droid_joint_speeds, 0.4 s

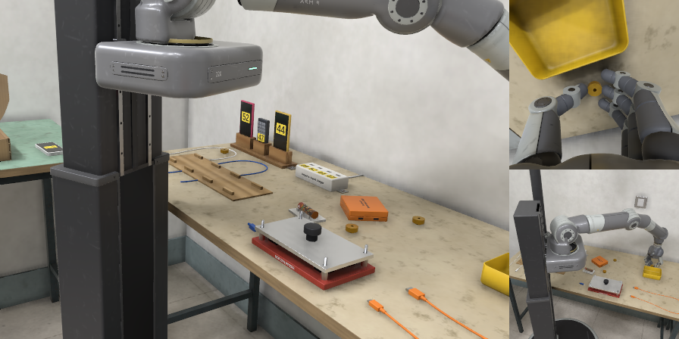R joints -13 85 20 42 -42 66 -120, 744 260 24, 0 0 -100, -66 75 0, 24, tips 0 -23 175, 30 20 177, 0 23 178, -30 20 177. Torso joints 888. Base. Camera 626 -799 458, -43 86 -30, 89 46 5

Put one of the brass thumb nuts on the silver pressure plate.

[0.02, -0.13, 0.00, 0.13, 0.01, 0.01, 0.02, 0.94, 0.000, 0.004, 0.001, 0.000, -0.003, 0.000, 0.000, -0.003, -0.001, 0.000, -0.003, 0.000, 0.000, 0.000, 0.000, 0.000]
